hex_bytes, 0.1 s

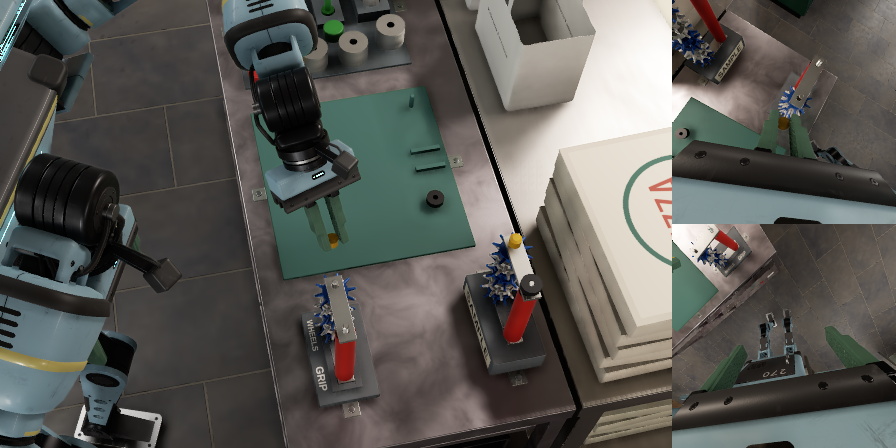R -232 930 462, 0 100 0, -21 0 -98, 110. L 0 1139 668, 27 84 -47, -87 0 -50, 16. Base. Camera 1334, 0 86 52, 100 0 0

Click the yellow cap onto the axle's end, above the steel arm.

80080080080080080000084B842853800800800FFD800800800
